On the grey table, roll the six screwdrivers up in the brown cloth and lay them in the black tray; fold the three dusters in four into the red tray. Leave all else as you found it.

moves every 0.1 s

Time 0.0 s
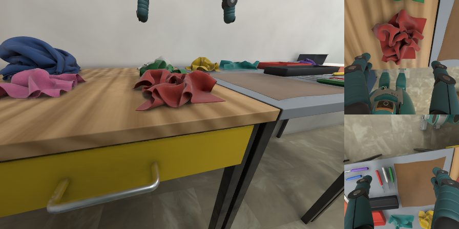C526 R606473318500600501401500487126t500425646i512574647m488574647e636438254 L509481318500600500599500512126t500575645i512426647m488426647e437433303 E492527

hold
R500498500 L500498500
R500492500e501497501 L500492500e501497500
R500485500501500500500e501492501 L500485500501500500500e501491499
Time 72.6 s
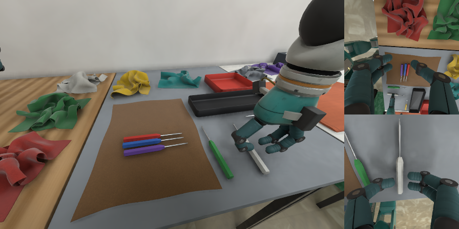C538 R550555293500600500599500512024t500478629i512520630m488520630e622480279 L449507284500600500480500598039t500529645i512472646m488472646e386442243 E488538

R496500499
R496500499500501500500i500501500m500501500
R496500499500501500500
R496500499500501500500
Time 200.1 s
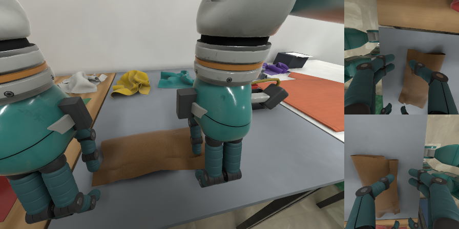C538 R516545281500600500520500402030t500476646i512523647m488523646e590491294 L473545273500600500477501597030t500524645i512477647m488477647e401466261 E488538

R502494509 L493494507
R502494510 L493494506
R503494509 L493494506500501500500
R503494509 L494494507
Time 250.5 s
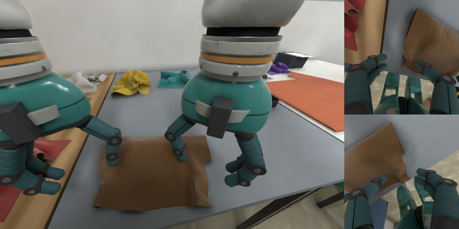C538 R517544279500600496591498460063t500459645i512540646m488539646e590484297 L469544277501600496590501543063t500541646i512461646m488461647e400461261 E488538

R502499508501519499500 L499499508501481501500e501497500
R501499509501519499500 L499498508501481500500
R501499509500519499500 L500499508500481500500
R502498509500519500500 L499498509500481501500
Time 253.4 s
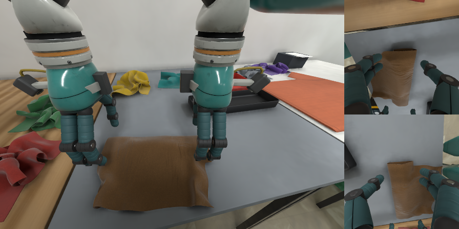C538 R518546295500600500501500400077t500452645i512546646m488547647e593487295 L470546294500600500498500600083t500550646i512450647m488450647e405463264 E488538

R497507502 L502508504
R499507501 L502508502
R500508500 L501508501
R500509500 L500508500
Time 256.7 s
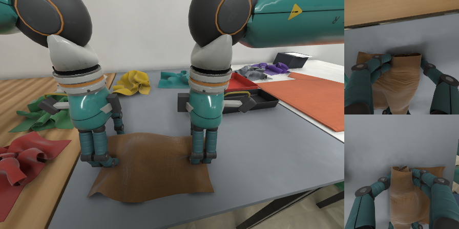C538 R517555296500600500502500400035t500475646i512526646m488528647e592492293 L471555295500600499498501600063t500549646i512471646m488468646e407470266 E488538

Rt500506500i500496500m500495500 Lm500505500
Rt500506500i500496500m500495500 Li500504500m500505500
Rt500506500i500496501m500495500 Li500504500
Rt500506500i500496501m500495500 L500502500i500504500m500504500
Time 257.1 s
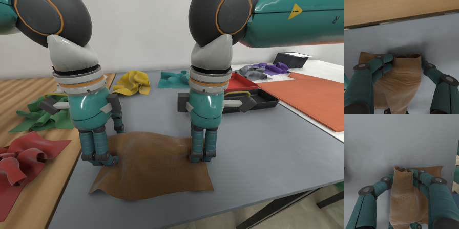C538 R517555296500600500502500400025t500481646i512521647m488524647e592492293 L471555295500600499498501600058t500549646i512475646m488472646e407470266 E488538

Rt500506499i500495500m500495500 Li500504501m500504501
Rt500507500i500494500m500494500 Li500504501m500504501
Rt500506500i500494500m500494500 Li500504500m500504500
Rt500506500i500494500m500494500 Li500505500m500505500
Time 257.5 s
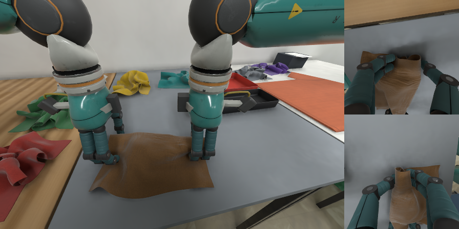C538 R513557293500600500501500400014t500486646i512516647m488519647e588493291 L467557292500600499498501600054t500549646i512479646m488476646e404471263 E488538

Rt500507499i500494499m500494499 Li500505500m500505500
Rt500507499i500494499m500493499 Li500504500m500505500
Rt500507499i500494499m500493499 Li500504500m500504500
Rt500507499i500495500 Li500504500m500504500
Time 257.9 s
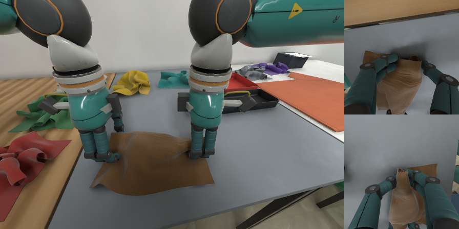C538 R517555296500600500502500400007t500490647i512512647m488516647e592492293 L471555295500600500498501600050t500549646i512484646m488480646e407470266 E488538

Rt500502499i500494500m500494500 Li500504501m500504501
Ri500493499m500493499 Li500504501m500504501
Ri500498499m500492499 Li500504501m500504501
Rm500492499 Li500505500m500505500
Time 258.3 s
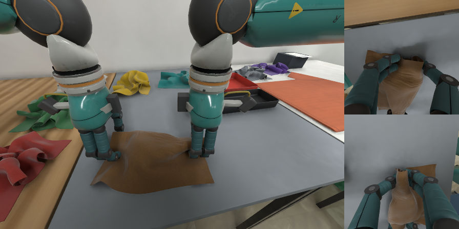C538 R513557293500600500502500400006t500489647i512510647m488513648e588493291 L467557292500600500498500600044t500549646i512490647m488486647e403471263 E488538

Rt500508497i500494498m500494498 Li500505500m500505500
Rt500516493i500488495m500489495 Li500505500m500505500
Rt500523488i500482492m500483492 Li500504500m500504500
Rt500524487i500481491m500482491 Li500504500m500504500
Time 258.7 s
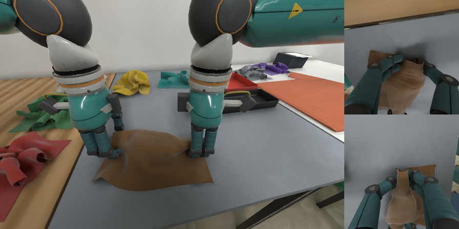C538 R517555296500600500502500400003t500490646i512509647m488512647e592492293 L471555295500600500498500600039t500549646i512495646m488491646e407470266 E488538

Li500504501m500504501
Li500504501m500504501
Ri500482492m500483492 Lm500504501
Li500501500m500505500
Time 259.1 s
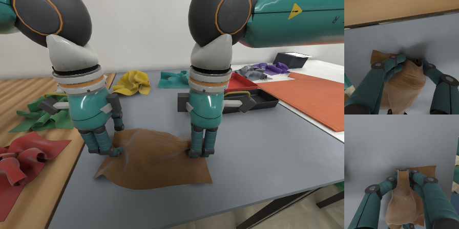C538 R517555296500600500502500400002t500491646i512509647m488511647e592492293 L471555295500600500498500600033t500549646i512501646m488497647e407470266 E488538

Lt500495500i500502499m500502499
Lt500485499i500508496m500507496
Lt500477497i500513493m500512493
Lt500477496i500513493m500514493
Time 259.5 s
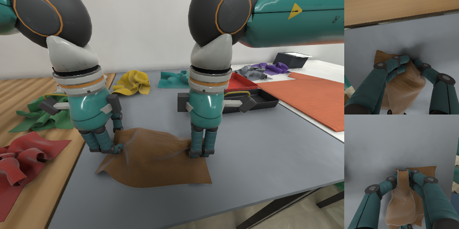C538 R517555296500600500502500400002t500491646i512509647m488511647e592492293 L471556295500600500498500600007t500532644i512510642m488506642e407470265 E488538

Lt500481496i500508495m500512495
Lt500488497i500503498
L501500501t500490497m500505498
Lt500489497
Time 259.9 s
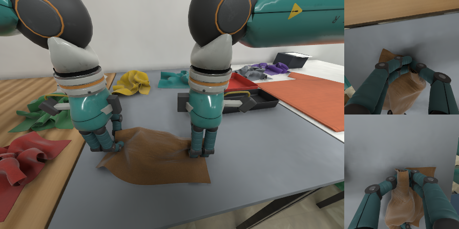C538 R517555296500600500502500400002t500491646i512509647m488511647e592492293 L471556295500600500498500600000t500525643i512512640m488510641e408470266 E488538

L501500500
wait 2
L501500500
hold
L501501500
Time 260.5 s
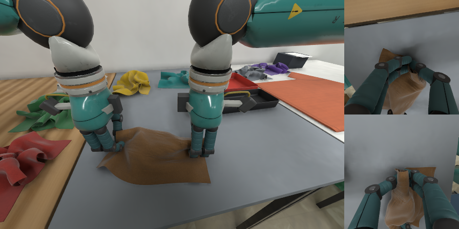C538 R517555296500600500502500400002t500491646i512509647m488511647e592492293 L472556295500600500498500600000t500524643i512512640m488510641e408470266 E488538

L501501500
R499502500
hold
L501500500
hold
L501500501
hold
L501500500
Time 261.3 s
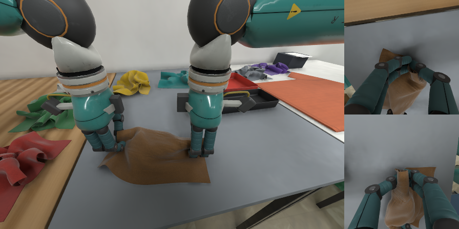C538 R517555296500600500502500400002t500491646i512509647m488511647e592492293 L472556295500600500498500600000t500524643i512512640m488510641e408470266 E488538

hold
hold
L501501500
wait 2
L501500500
hold
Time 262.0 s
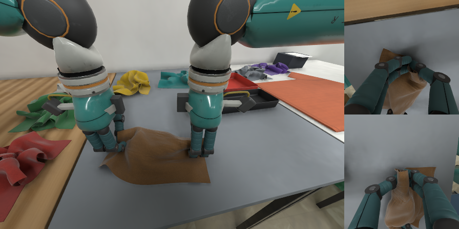C538 R517555296500600500502500400001t500491646i512509647m488511647e592492293 L473556295500600500498500600000t500524643i512512640m488510641e409470266 E488538

L501500501
hold
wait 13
R499501500 L500500500
R499500500 L500499500
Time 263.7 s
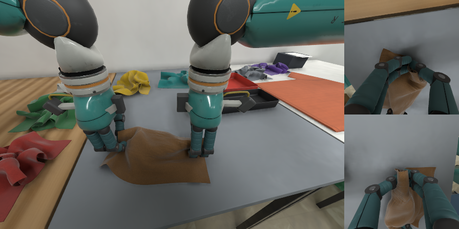C538 R517555296500600500502500400001t500491646i512509647m488511647e592492293 L473556295500600500498500600000t500524643i512512640m488510641e409470266 E488538

R500499500 L500497501
R500497500 L500496501
R500496501 L500496500
R500496500 L500496500
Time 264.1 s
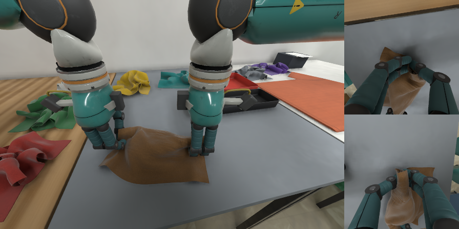C538 R517554296500600500502500400000t500492645i512508646m488510646e592491294 L473554295500600500498500600000t500524643i512512640m488510641e409469266 E488538

R500497500 L500496501
R500497500t500516492i500488495m500488495 L500496501
R500497500t500510495i500492497m500493497 L500496501
R500496500 L500496500
